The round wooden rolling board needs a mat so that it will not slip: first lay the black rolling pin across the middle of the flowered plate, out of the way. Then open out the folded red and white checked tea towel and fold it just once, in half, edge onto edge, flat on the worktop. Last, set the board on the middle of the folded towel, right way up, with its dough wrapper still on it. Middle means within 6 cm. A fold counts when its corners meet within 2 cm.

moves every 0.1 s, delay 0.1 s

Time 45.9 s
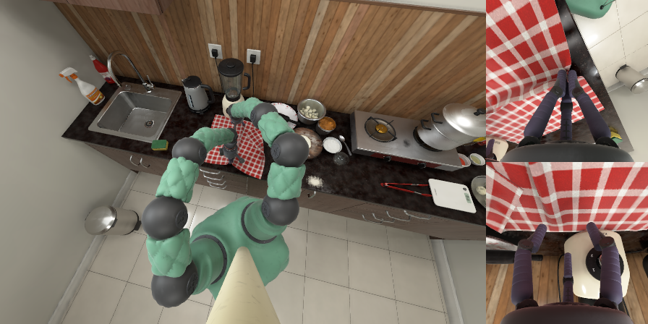C566 R492734431509590542406522475070e519622346 L480737354495599487471486405005e458615304

hold
R513506506500502500500
R526513513500504500500
R534518517500506500500
R531518514500506500500
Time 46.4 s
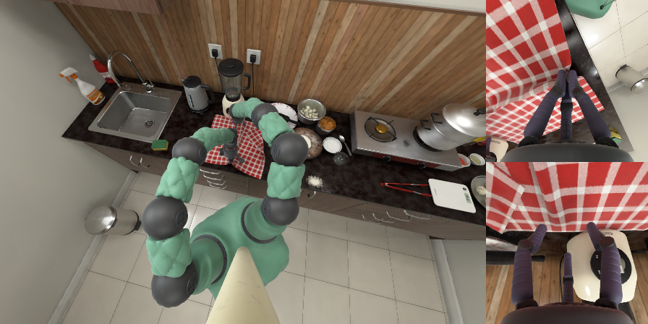C566 R498737434511590542405521478070e521626348 L480737355496599487471486405005e458615304

R521515509
R511512503501502499491
R503507498
R500502496501500500482
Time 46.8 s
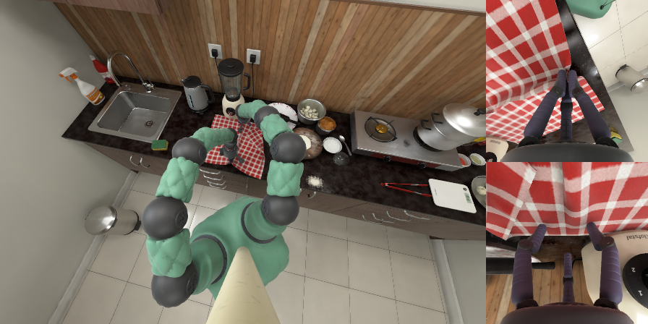C566 R504743437513590541404522482070e522631349 L479737354495599487471486405005e457615304

R499501495
R499501494500500500490
R498501494500500500490
R498502494500500500490
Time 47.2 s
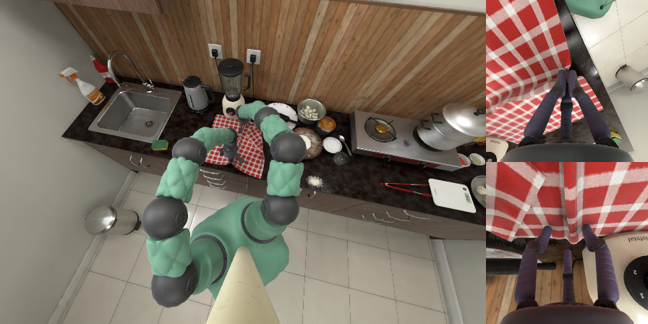C566 R505743437513590542404522482052e522631349 L480737355495599487471486405005e458615304

R498502494500500500490
R498502493500500500490
R498502493500500500490
R498502494500500500490
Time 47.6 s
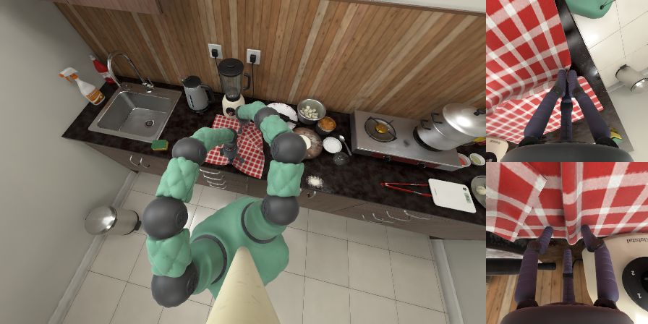C566 R504743436513590542404522482042e522630349 L480737355495599487471486405005e458615304

R498503494499500501490
R498504494499500501490
R498505493499500500490
R498505493500500500490
